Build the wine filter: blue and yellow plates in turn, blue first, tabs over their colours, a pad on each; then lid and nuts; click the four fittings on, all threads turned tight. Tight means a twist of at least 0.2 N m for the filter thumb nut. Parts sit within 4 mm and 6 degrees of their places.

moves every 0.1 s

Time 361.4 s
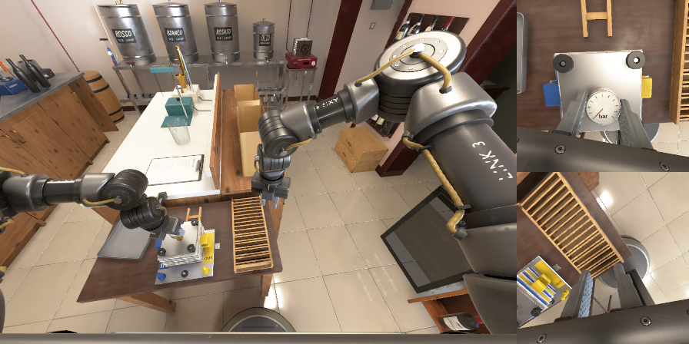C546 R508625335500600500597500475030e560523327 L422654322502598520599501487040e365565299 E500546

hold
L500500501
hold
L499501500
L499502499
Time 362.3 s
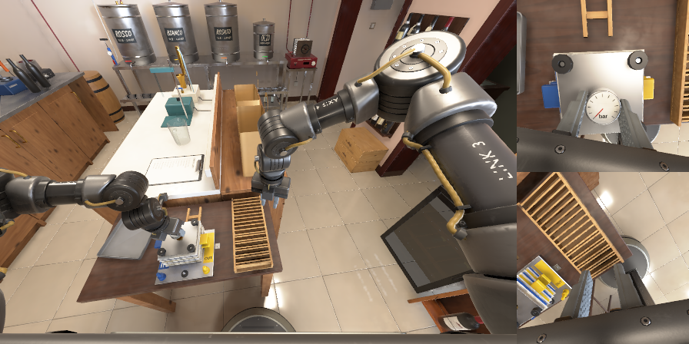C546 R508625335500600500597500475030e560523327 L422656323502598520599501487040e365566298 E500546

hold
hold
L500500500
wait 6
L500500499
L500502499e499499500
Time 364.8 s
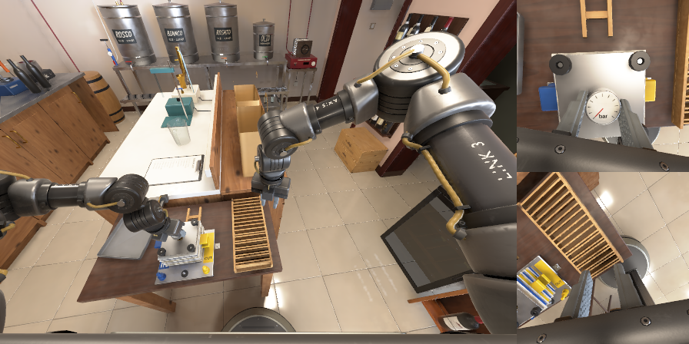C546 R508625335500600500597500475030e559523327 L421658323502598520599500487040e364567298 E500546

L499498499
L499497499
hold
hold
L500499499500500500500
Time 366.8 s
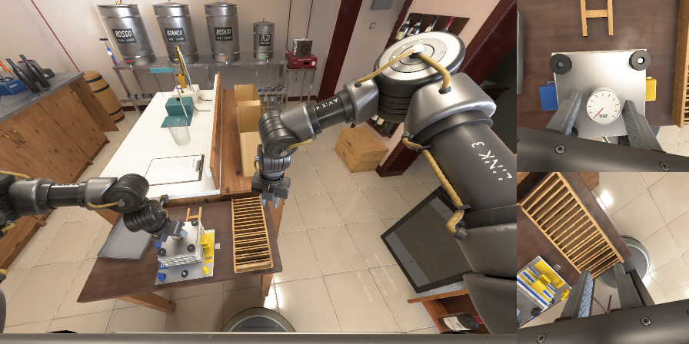C546 R508625335500600500597500475030e560523327 L422657323502598520599500487054e365566298 E500546

R528495499 L500471501
R540493498 L504463501500501500500e501470506
R549492497 L514460504499505501500e512462517
R553491497 L526464508497509502496e526460528
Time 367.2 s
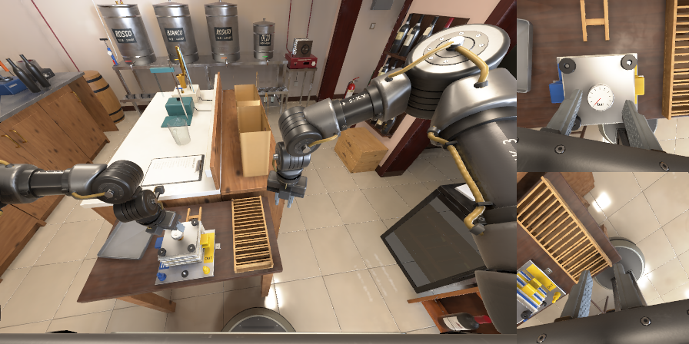C546 R522623334500600500597500475030e574520326 L424645324503598520599500485054e366556301 E500546

R555491498 L538469513496514502500e540458535
R555491498 L546473517495516502500e547462536
R554492497 L550475518495518502500e550470533
R553491497 L551474518496518502500
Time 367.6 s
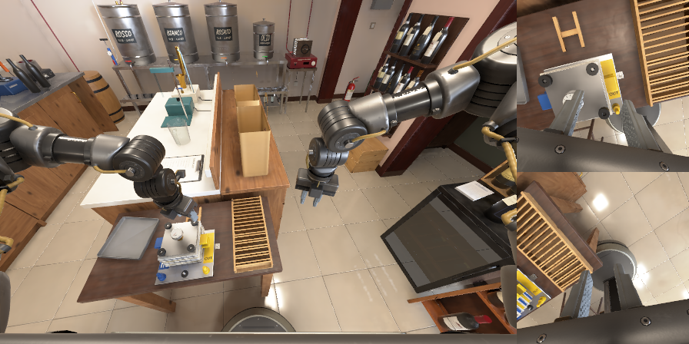C546 R543620333500600500597500474030e593517320 L440634329503599513594501465050e382542314 E500546

R553491497 L550475517496518502500
R553490496e551503475 L549474517496518502500e552473520
R550491496e547506475 L549475517495518503500e554468516
R546493497e540504475 L550475518496519503500e555470512
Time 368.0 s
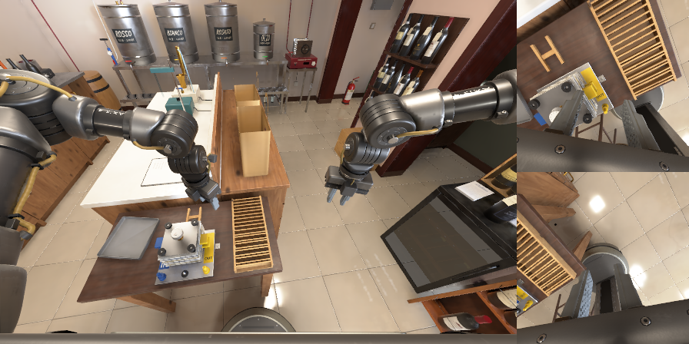C546 R564616332500600500597500475030e613517310 L459623336502600506582502443050e402531323 E500546

R535495498 L548476517496518502500e552479509
R522496499 L543478516496516501500e547484506
R509497499 L531483512497512501500
L520489508498508501500
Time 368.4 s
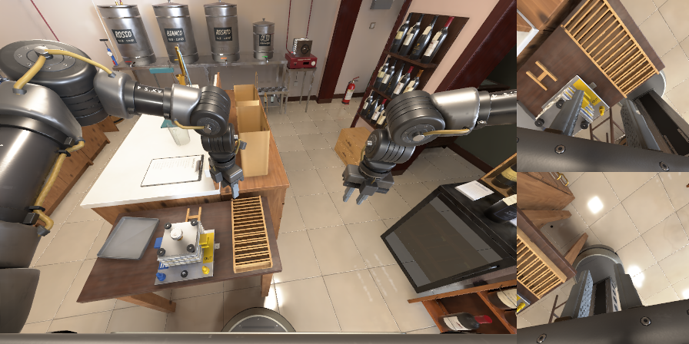C546 R573614332500600500597500475030e621517304 L476615343500600500568500427050e420524326 E500546

L509495504
hold
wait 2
L500500500
B500500501
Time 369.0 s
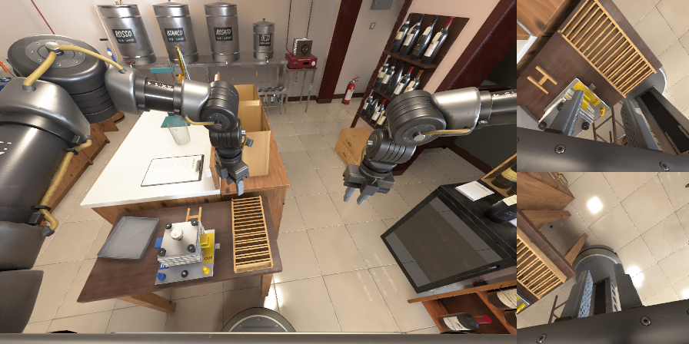C546 R574614332500600500597500475030e621517304 L478614344500600500566500425050e424523326 E500546

B497500507
B491500520
R499500500 B485500537
R497498498 L497499497 B479499551
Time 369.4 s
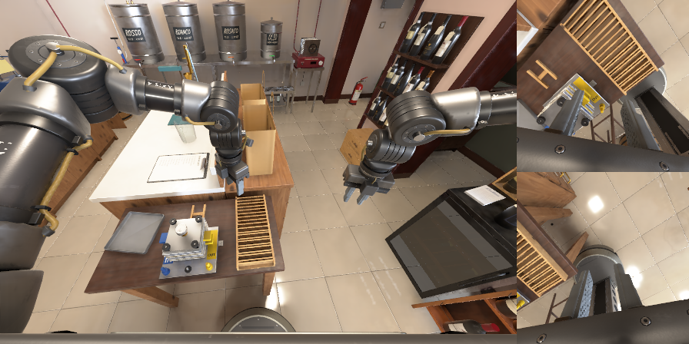C546 R573615331500600499597500475030e620517303 L478614343500600500566500425050e423523325 E500546

R496498498 B474498563
L495499498 B470498571
R498499499 B468498576
B467498577
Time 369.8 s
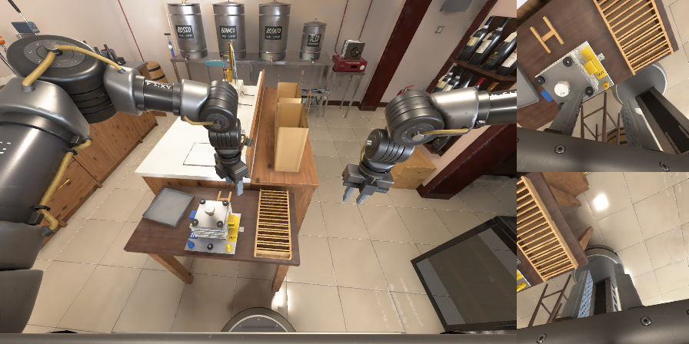C546 R574614332500600500597500475030e622517304 L478614344500600500566500425050e424523326 E500546

B468498577
B470498571
B473498564
B477499553
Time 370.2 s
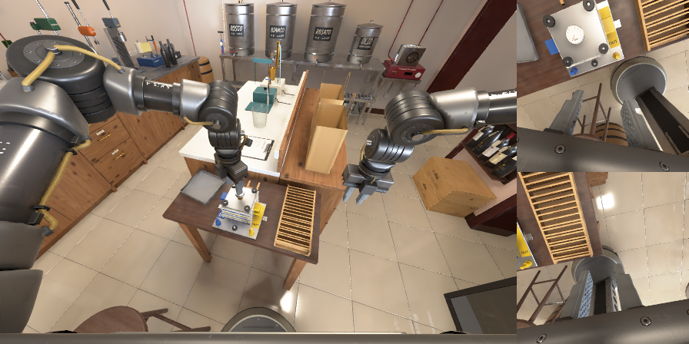C546 R573614332500600500597500475030e621517305 L478614344500600500566500425050e424523326 E500546

L501500500 B483499539
R502501500 B489499524
R504501501 L504500501 B494500510
R504501501 L504501502 B491500495
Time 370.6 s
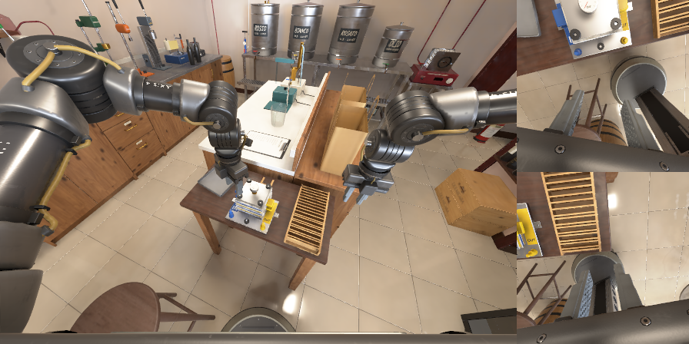C546 R574614332500600500597500475030e621517305 L478613344500600500566500425050e424523326 E500546

B480500483
R501500498 B464501472
R501497492 L501496493 B452501462
B443502455
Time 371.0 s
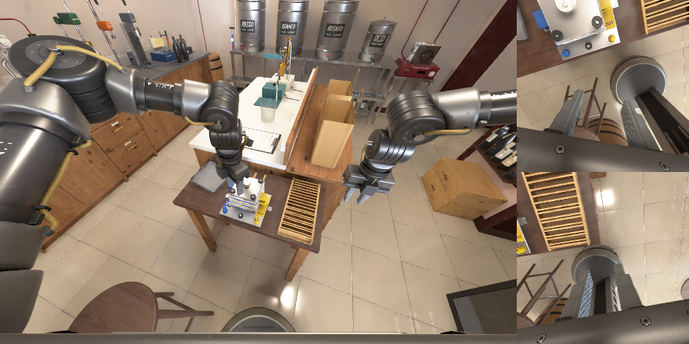C546 R574615330500600499597500474030e622517299 L479615342500600499566499425050e424523321 E500546

B437503452
L500497493501501500500 B434503449
B438502454
B445502459
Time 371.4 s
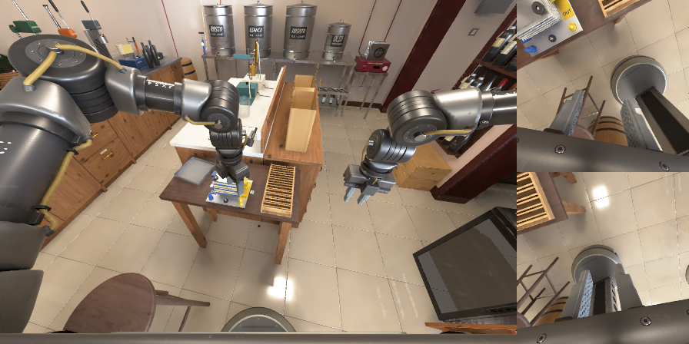C545 R574614332500600500597501475030e620518307 L478613344500600501565501424050e423523329 E500546

B456501466
B468501476
R499501503 B483500487
R499500501 L499500501
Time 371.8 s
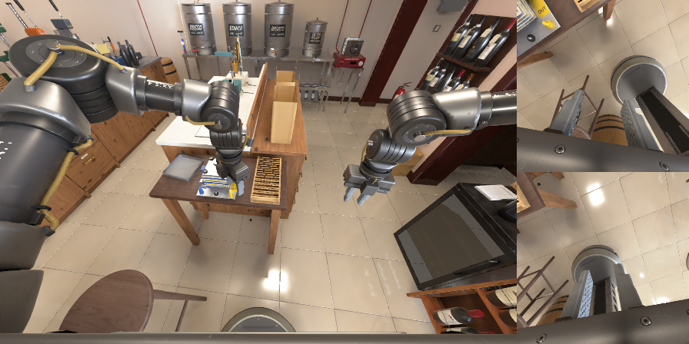C546 R574614332500600500597500475030e621518305 L479613344500600500565500424050e424523327 E500546

hold
R498502505
hold
hold
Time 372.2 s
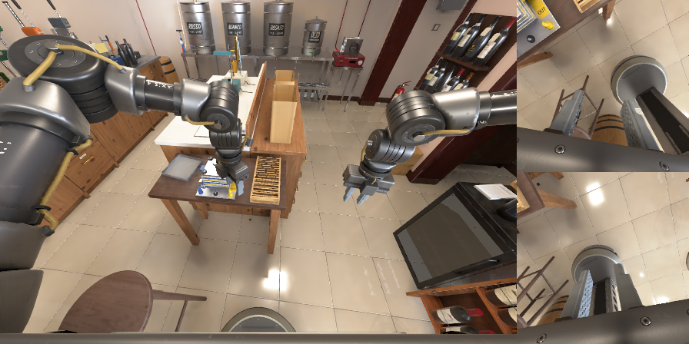C546 R574615331500600499597500475030e621517303 L479614343500600500565500424050e424523325 E500546

hold
L501499497
hold
hold
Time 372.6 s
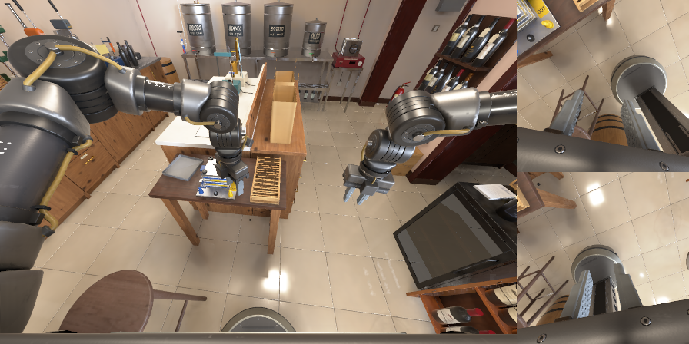C546 R574614332500600500597500475030e621517305 L478613344500600500565500424050e424523326 E500546

hold
hold
R500500499 L500500499
R500503499e500503500 L500502499e500503500
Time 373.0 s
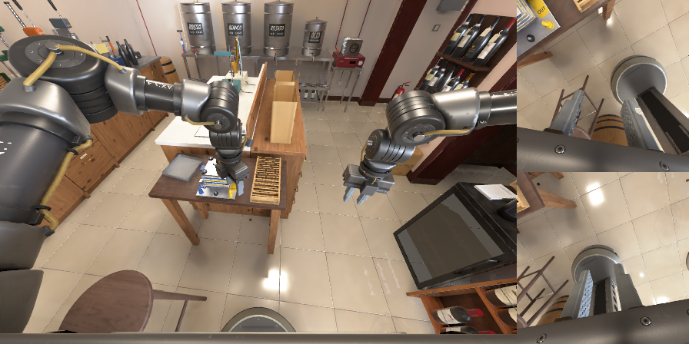C546 R574614332500600500597500475030e621517304 L479614344500600500565500424050e424523326 E500546

R500507499e500507500 L500507499e500507500
R500511500e500511500 L500511500e500511500
R500514501e500514499 L500514501e500514500
R500517500e500518500 L500517501e500518500
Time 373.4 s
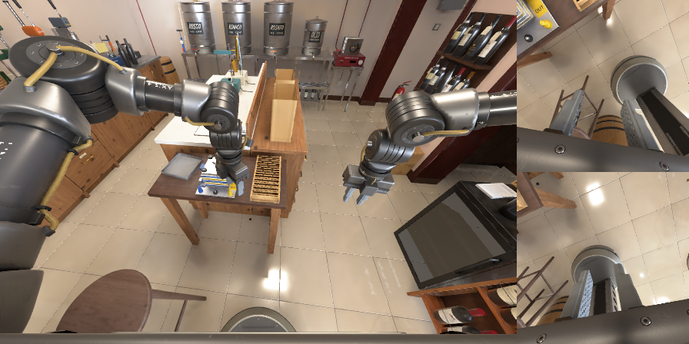C546 R574615332500600500597500475030e621518304 L479614344500600500565500424050e424524326 E500546

R500520499e500521500 L500521500e500521500
R500523499e500523501 L500523499e500523500
R500527500e500526502 L500527499e500526501
R500526501e500525501 L500526500e500525501
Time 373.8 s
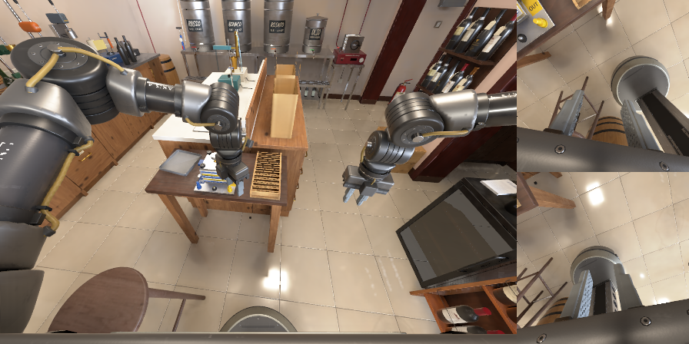C546 R574616332500600500597500475030e621518305 L479615344500600500565500424050e424524326 E500546

R500525501e500524501 L500526500e500525500
R500523500e500523500 L500523500e500523500
R500522499e500523500 L500522499e500522500
R500521499e500522500 L500521500e500521500
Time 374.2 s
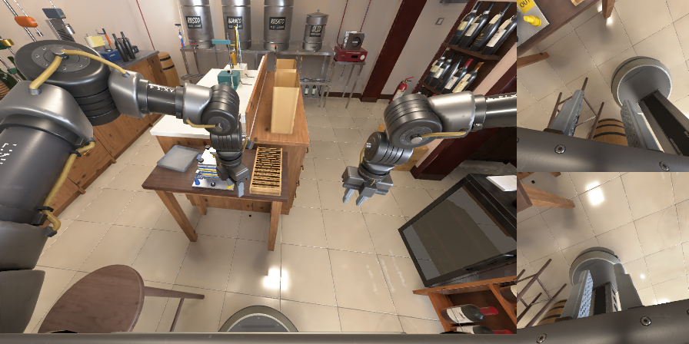C546 R574616332500600500597500475030e621519305 L479615344500600500565500424050e424525326 E500546

R500521499e500521500 L499521500e500521500
R500520500e500520500 L499520500e499520500
R499520500e500520500 L500520500e499520500
R499520500e500521500 L500520500e500520500
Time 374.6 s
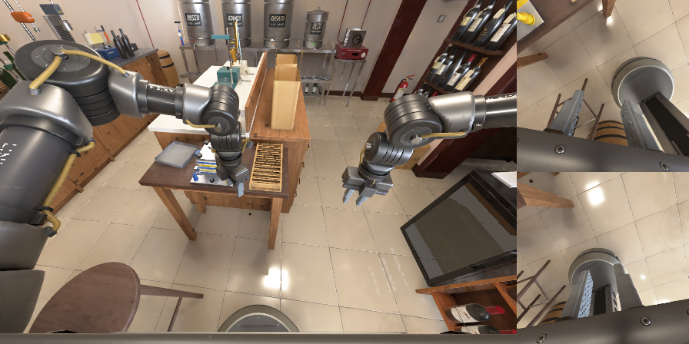C546 R574616332500600500597500474030e621519305 L478616344500600500565500424050e424525326 E500546

R500521500e500521500 L500520500e500521500
R500521500e500521500 L500520500e500521500
R500521500e500521500 L500521500e500521500
R500521500e500521500 L500522500e500521500
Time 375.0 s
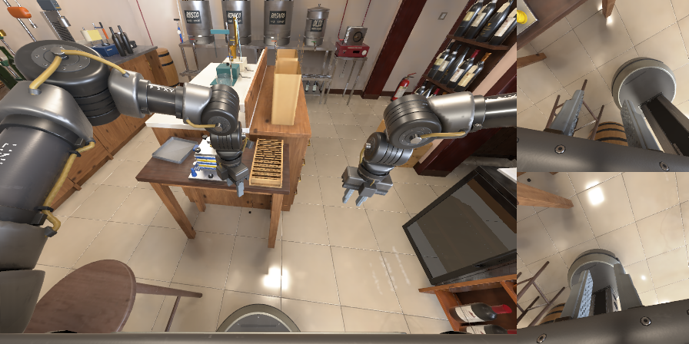C546 R574616332500600500597500475030e621519305 L479615344500600500565500424050e424525326 E500546

R500520500e500520499 L500520499e500520500
R500521500e500522500 L500521499e500522500
R500522500e500522500 L500522500e500522500
R500523499e500523500 L499523500e500523500
